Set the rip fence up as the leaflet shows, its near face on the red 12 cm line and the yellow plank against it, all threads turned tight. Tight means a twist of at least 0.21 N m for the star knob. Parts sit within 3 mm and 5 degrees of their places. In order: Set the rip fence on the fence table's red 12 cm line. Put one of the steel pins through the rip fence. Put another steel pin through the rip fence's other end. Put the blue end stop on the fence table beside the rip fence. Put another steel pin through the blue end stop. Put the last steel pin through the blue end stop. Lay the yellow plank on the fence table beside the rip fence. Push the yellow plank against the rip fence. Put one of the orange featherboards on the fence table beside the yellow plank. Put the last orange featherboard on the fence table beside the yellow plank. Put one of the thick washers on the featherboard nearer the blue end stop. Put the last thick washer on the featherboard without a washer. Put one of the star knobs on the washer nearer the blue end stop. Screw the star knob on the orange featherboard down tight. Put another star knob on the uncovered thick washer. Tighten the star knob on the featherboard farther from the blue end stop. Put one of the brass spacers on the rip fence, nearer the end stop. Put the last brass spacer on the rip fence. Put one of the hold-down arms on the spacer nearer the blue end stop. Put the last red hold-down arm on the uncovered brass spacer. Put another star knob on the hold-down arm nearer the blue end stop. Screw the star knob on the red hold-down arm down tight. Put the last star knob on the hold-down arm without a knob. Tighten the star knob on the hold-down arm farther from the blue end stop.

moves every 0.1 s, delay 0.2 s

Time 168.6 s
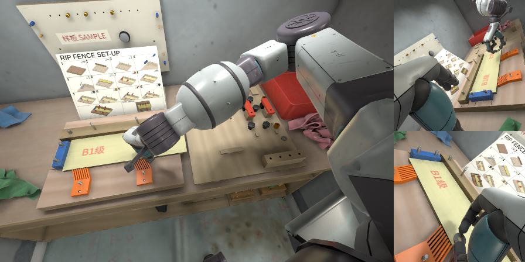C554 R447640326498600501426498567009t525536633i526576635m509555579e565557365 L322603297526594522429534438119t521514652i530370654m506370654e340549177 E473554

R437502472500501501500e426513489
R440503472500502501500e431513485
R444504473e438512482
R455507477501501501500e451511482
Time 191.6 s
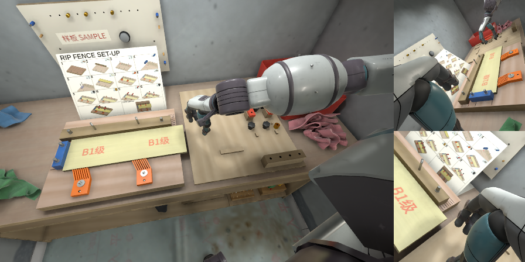C554 R504633358498600501445498583055t522518653i533595655m509590654e634555333 L322603297526594523430534438119t521514652i530370654m506370654e340549177 E473554

R563502521500507500500t500502499i500496499m500497499
R564503518500507500500t500501500i500498500m500499500
R565504515500507499500t500501500i501500500
R565505511500506499500t500505500i500499500m500499500e523479457
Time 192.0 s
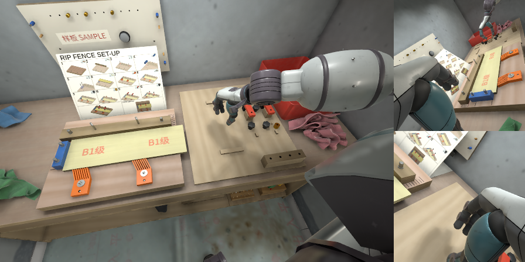C554 R531633369499600501454499589046t521523653i533590654m509589654e651544314 L322603297526594523430534438119t521514652i530370654m506370654e340549177 E473554

R565506506500506500500t500502500i500499500m500501500
R564507502499507500500t500502500m500499500
R560509498499506500500m500501500
R550512496500505500500
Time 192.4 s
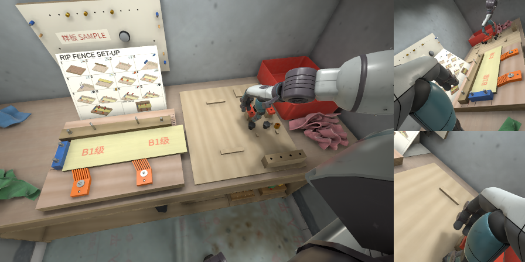C554 R559635373499600500462499593041t522527653i534589654m509588654e662534295 L322603296526594522430534438119t521514652i530370654m506370654e340549176 E473554

R535513496500504499500e506494481
R520512497
R508507498
R502503499
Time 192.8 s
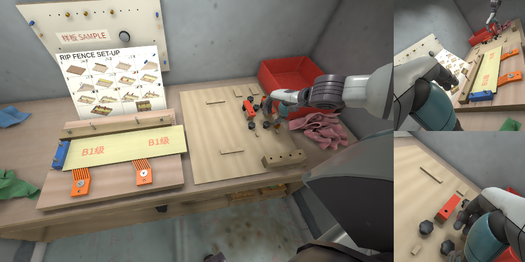C553 R580639372499600500469500595041t522527653i533588654m509589654e666527282 L322603297526594523429534438119t521514652i530370654m506370654e340549176 E473554

hold
hold
R495506502
R491513504
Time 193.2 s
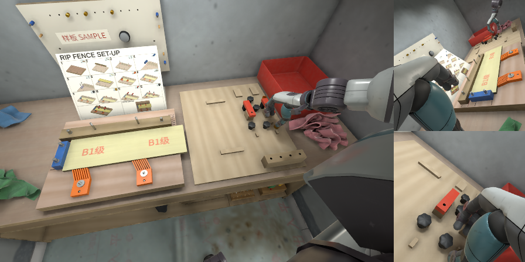C554 R583641371500600500470500595041t522527653i533588654m509589654e666527281 L322603297526594523429534438119t521514652i530370654m506370654e340549176 E473554

R491519505
R494521504
R496519501
R498514500
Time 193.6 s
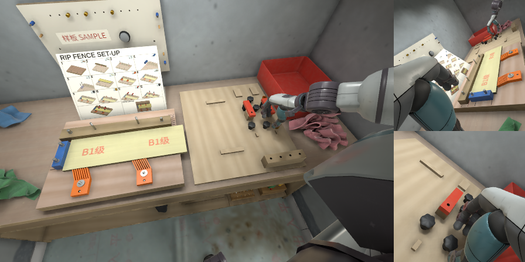C554 R580646373500600500470500595041t522527653i533588654m509589654e665530286 L322603297526594523429534438119t521514652i530370654m506370654e340549176 E473554

R500508499
R500503499500501500500
R500500500
Rt500501500i500499500m500499500
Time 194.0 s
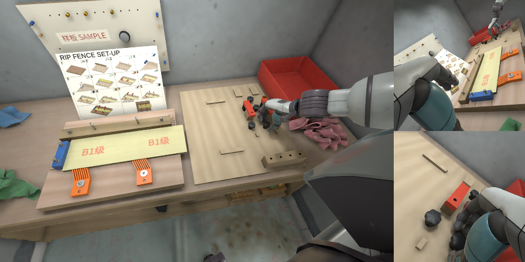C554 R579652373500600499470500595041t522527653i533588654m509589654e664533290 L322603297526594523429534438119t521514652i530370654m506370654e340549176 E473554

Rt500505500i500496500m500495500
Rt500508500i500492500m500492500
Rt500510500i500490500m500490500
Rt500502500i500499500m500499500
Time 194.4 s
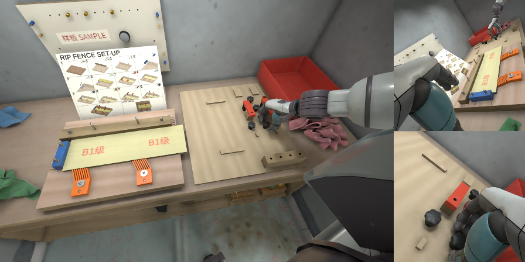C554 R579653373500600499471500596038t522529653i533587654m509587654e664533290 L322603297526594523429534438119t521514652i530370654m506370654e340549176 E473554

Rt500506498i500499499m500498499
Rt501511497i499497499m500496498
Rt501512497i499494499m500494498
Rm500493498
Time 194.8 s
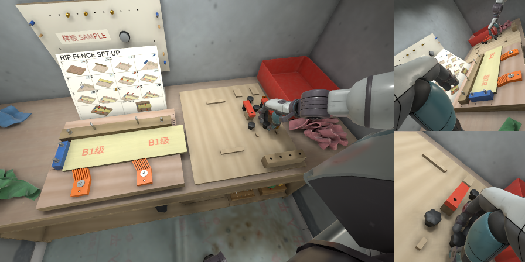C554 R579652373500600500471500596027t522534653i534581654m509581654e664533290 L322603297526594523429534438119t521514652i530370654m506370654e340549176 E473554

Rt500511498i499493499
Rt500511497
hold
hold
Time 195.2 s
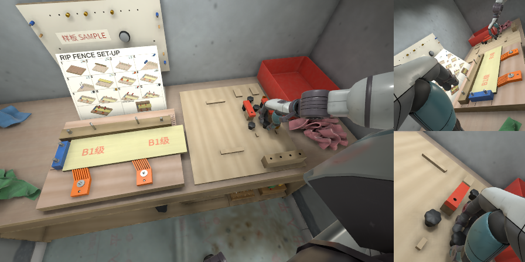C554 R579653373500600499471500596023t522537653i533580655m509580654e664533290 L322603297526594523429534438119t521514652i530370654m506370654e340549176 E473554

R500488500
R499477500
R494474497500498500500
R485478493500495500500
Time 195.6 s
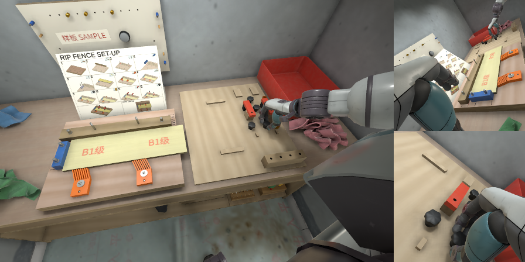C554 R579652373500600499471501596023t522537653i533580655m509580654e664532289 L322603297526594523429534438119t521514652i530370654m506370654e340549176 E473554

R467481487500490500500
R451484482500485500500
R440487479500482500500
R437489477499482500500
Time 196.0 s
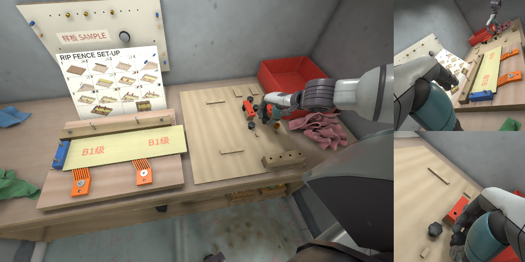C553 R572641370500600500463500593023t522537653i533580655m509580654e664530288 L322603297526594523429534438119t521514652i530370654m506370654e340549177 E473554

R437491476499482500500
R437492475500481501500
R436493475500481501500
R437494476500481500500
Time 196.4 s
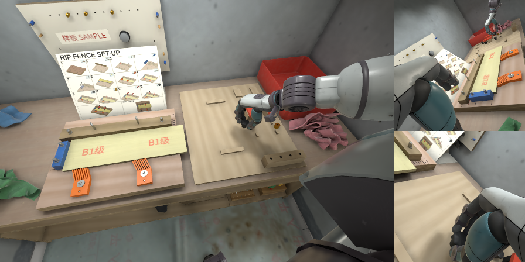C554 R546636360500600500440501580023t522537653i533580655m509580654e660535299 L322603297526594522429534438119t521514652i530370654m506370654e340549176 E473554

R436495476499481500500e470525545
R436495476499481501500
R436494476500481501500
R437497474500481500500
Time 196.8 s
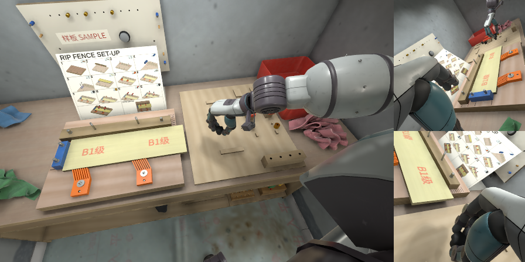C554 R518633349500600499420501560023t522537653i533580655m509580654e649546317 L322603297526594522429534438119t521514652i530370654m506370654e340549177 E473554

R436497475500481500500e448522547
R436497476499481501500e443518545
R436497476499481501500e439516541
R436497475500481501500e435515537
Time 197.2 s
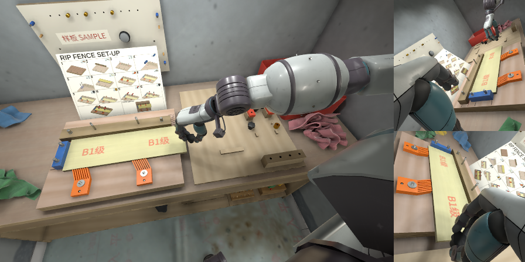C554 R491632339501600500406501534023t522537653i533580655m509580654e629557337 L322603297526594522429534438119t521514652i530370654m506370654e340549177 E473554

R437497476500481501500e432512533
R437500475500481500500e430510530
R437499475500481501500e427507525
R436499476500482501500e427505520
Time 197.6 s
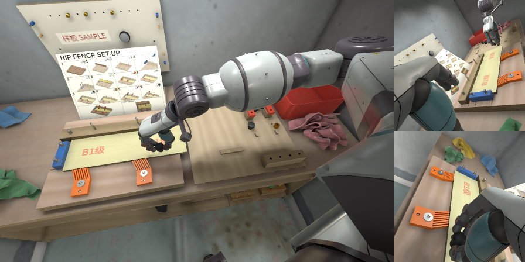C554 R467631330500600500400500510023t522537653i533580655m509580654e601563354 L322603297526594523429534438119t521514652i530370654m506370654e340549177 E473554

R437500476500482501500e426504514
R437501475500481501500e425502509
R437502475499481501500e425502504
R437504476499482500500e426504499
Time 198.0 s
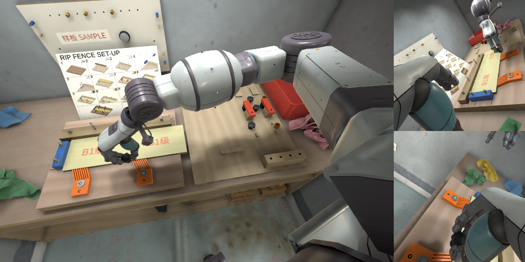C554 R436630318501600500402500478023t522537653i533580655m509580654e568565363 L322603297526594522429534438119t521514652i530370654m506370654e340549176 E473554

R441505478500483501500e432505494
R448506480500485501500e441506490
R463509485500489501500e458508490
R477509491500493501500
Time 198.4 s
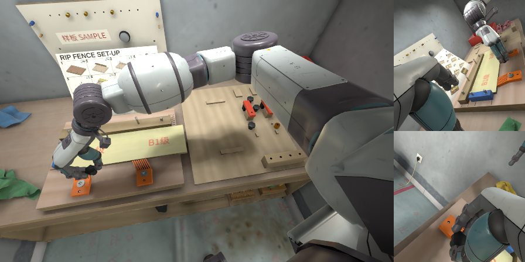C554 R410632307501600499412500452023t522537653i533580655m509580654e536566363 L322603297526594522429534438119t521514652i530370654m506370654e340549176 E473554

R490508497
R498506500500499501500
hold
hold
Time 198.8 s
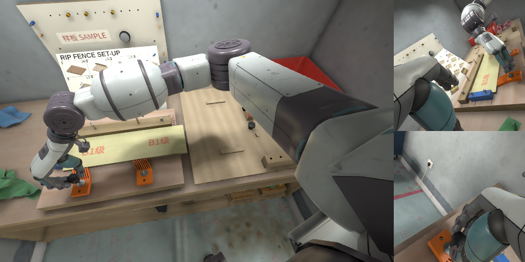C554 R398636303501600499418500442023t522537653i533580655m509580654e523569360 L322603297526594522429534438119t521514652i530370654m506370654e340549177 E473554

hold
hold
hold
R500502500
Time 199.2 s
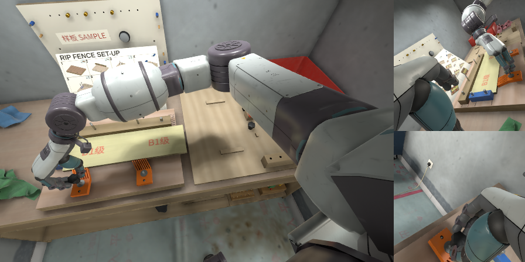C554 R398637303500600499419500442023t522537653i533580655m509580654e523570360 L322603297526594523429534438119t521514652i530370654m506370654e340549177 E473554

R500505500500501501500
R501506500
R501506500
R500505500
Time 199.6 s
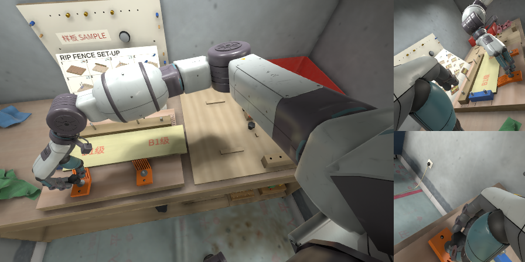C554 R398638303500600499418499442023t522537653i533580655m509580654e523571359 L322603297526594523429534438119t521514652i530370654m506370654e340549177 E473554

R500506500
R500504500
hold
hold
